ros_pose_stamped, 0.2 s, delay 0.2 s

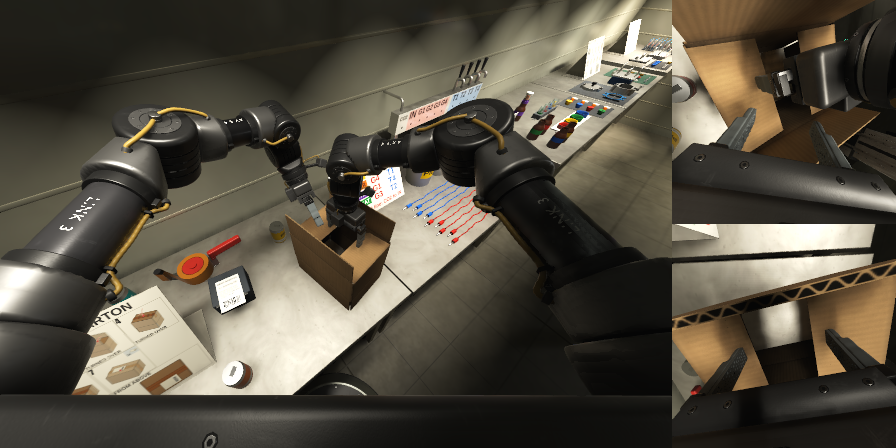R 564 -27 219, 0 0 -100, -68 -74 0, 110. L 575 59 285, -34 -38 -86, -85 -25 45, 75. Base. Head 0 50. Camera 127 -1 785, 64 0 -77, 0 -100 0
right_pose: {position: {x: 0.5645, y: -0.0272, z: 0.2194}, orientation: {x: 0.932, y: -0.363, z: 0.000, w: 0.001}}
right_gripper: {position: 0.1099}
left_pose: {position: {x: 0.5749, y: 0.0591, z: 0.2853}, orientation: {x: 0.791, y: -0.551, z: -0.033, w: 0.264}}
left_gripper: {position: 0.0753}
base: {forward: 0.0000, left: 0.0000, turn_left: 0.000}
head: {pan: 0.001, tilt: 0.873}

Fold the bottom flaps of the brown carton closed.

right_pose: {position: {x: 0.5647, y: -0.0281, z: 0.2172}, orientation: {x: 0.932, y: -0.364, z: 0.000, w: 0.001}}
right_gripper: {position: 0.1100}
left_pose: {position: {x: 0.5458, y: 0.0842, z: 0.3471}, orientation: {x: 0.711, y: -0.681, z: 0.072, w: 0.158}}
left_gripper: {position: 0.0840}
head: {pan: -0.001, tilt: 0.873}
